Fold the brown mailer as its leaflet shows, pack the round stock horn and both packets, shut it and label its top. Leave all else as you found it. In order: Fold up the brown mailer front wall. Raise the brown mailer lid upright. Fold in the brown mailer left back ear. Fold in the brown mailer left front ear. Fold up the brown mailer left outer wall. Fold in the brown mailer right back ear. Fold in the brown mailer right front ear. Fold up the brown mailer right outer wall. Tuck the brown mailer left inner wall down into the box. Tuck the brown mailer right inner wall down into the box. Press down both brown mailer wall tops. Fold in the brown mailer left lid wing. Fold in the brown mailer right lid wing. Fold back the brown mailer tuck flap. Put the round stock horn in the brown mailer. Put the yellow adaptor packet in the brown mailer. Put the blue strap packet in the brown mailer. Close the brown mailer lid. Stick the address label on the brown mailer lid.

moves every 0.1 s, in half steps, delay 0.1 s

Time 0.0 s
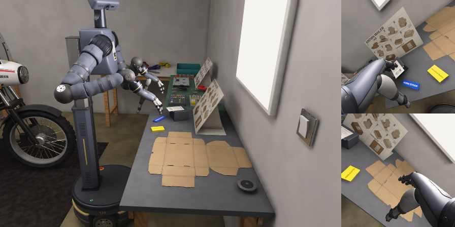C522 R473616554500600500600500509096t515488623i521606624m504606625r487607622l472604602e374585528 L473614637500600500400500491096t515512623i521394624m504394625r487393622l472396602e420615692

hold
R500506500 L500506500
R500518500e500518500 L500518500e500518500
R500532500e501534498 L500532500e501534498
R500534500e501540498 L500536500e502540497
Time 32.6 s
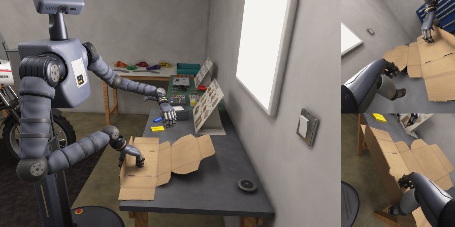C522 R454664495494600496580507559069t515504624i521588626m504588625r488590622l473591609e387617421 L498645573515592465466538586044t515483625i521424625m504423625r488423622l472421609e412597633

L613548512486470493500
Ri501506499m500506501 L596544505489476495500
Ri501507499 L553526500495486497500
hold
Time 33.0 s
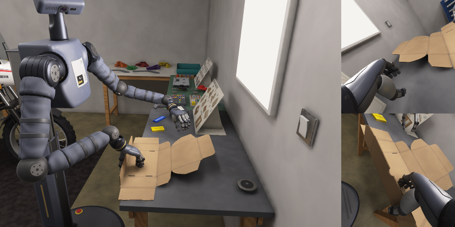C522 R454664495494600496580507559070t516504624i521588626m504589625r488590622l473591609e387617421 L520653577527587458452550573044t515483625i521424625m504423625r488423622l472421609e423604619

Rt499501500m500507501
R498520499
hold
L506504499
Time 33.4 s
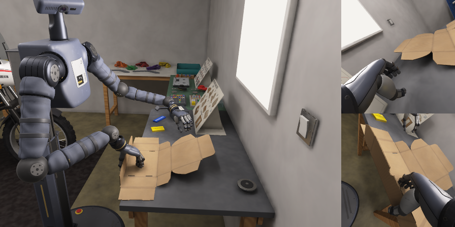C522 R454664495494600495580507559070t515504624i521589625m504589625r488590622l473591609e387617421 L522654577529586459451550571044t515483625i521424625m504423625r488423622l472421609e424605618

L507504500
L507504500
hold
Rm499507501
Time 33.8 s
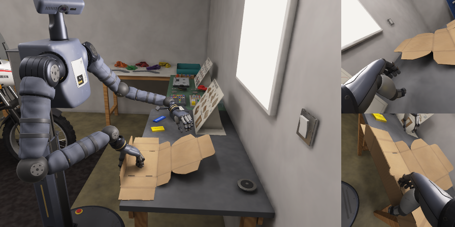C522 R454664495494600495580507559070t515504624i521589625m504589625r488590622l473591609e387617421 L522654577529587459451550572044t515483625i521424625m504423625r488423622l472421609e424605617

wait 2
Lt505498500i500496500
Rm500507502 Lt528486498i501481499m500487503r500495501
Lt549463486i503458491m500461500r499483501l497493499
Lt548443469i505443476m500441489r496452491l493480494
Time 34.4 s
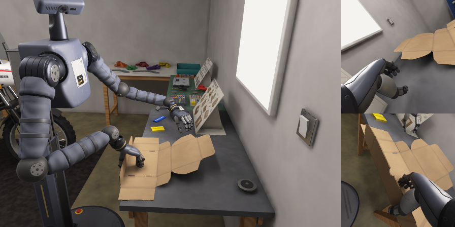C522 R454664495494600496580507559070t515504624i521590625m504589625r488590622l473591609e387617421 L522654577529587459451550572047t532476625i521412625m504416627r488420622l472421609e424605617

Lt522434457i505454474m500441476r496447483l490464483
Ri500504500 Lt495447462i503478483m500462477r497459481l492469482
Lt485469477i501494494l495478483
Ri500503500m500508502 Lt489488492i500501500m501497497
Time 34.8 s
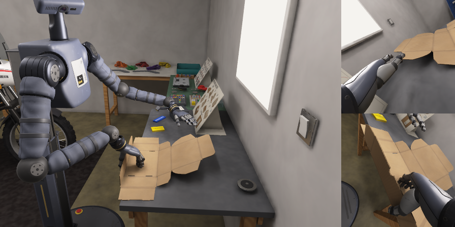C522 R454664495494600495580507559071t515504624i522591625m504589625r488590622l473591609e387617421 L522654577529587459451550572034t566404579i526360601m504350606r483364606l462385593e424605617

Ri499502500 Lt496502504i501506506m501525517r500508506l499497497
Lt493511514i502517514m501581517r502551517l501518512
Lt485518517i503522516m501606478r506593493l510563513
Ri499501499 Lt476518513i501523514m501580442r506587453l516581480
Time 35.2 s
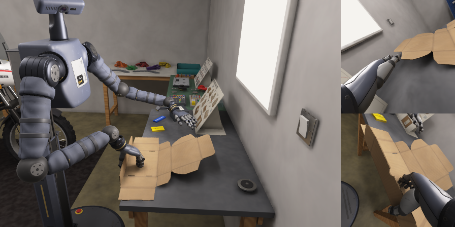C522 R454664495494600496580507559071t515504624i521591626m504589625r488590622l473591609e387617421 L522654577529587459451550572014t557402582i527367607m505380623r484377614l461383591e424605617

Rm500509501 Lt481512506r507547439l514561457
Lr502510459l509522457
Ri500499501 Lt497503501m500499493l503502481
Ri501498501m500510502 Lt499503501i500501501
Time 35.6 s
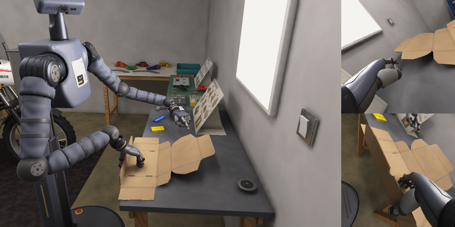C522 R454664495494600495580507559071t515504624i520592625m504589625r488590622l473591609e387617421 L523654577529587459451550572000t534420594i528389621m506460566r490462561l478463559e424605617

R499516497 L479494498503506502500m500500499l500499496e486488524
R499512497i501497500 L435478492513516506500t500501500
R498506499i501496500 L400464490518524510500t499500500l501500498
R498502499i500496500 L388460486518528510500l501500500
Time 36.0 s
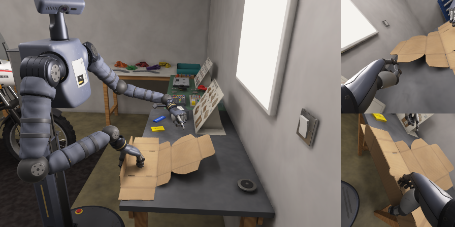C522 R454664495494600495580508559071t515504624i521591625m504589625r488590622l473591609e387617421 L513651576523590462456544578000t533422595i528390621m506460564r490463559l478462554e420602623

R498498499i500499500 L389460485518528510500
R498496499498504503500 L390462480519528511500
R496496499499510502500t500501500i500499500m500506499r500497500l500498501 L392474470519524511500t501500500
R489496498499516502500t500508500i500496500m500498499r500496500e484502506 L396496451519520508500e477462533
